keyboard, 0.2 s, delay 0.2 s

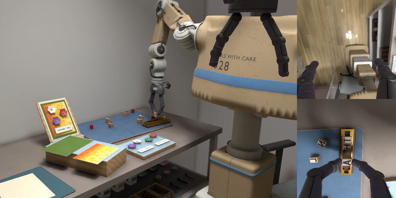R 49 434 1447, -1 100 0, 60 0 -80, 19, tips 0 -17 146, 0 18 146. L 192 74 581, 0 100 0, -68 0 73, 126, tips 0 75 146, 0 -74 147. Base. Camera 511, 1 25 97, 100 -2 0

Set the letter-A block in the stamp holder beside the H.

R> x15
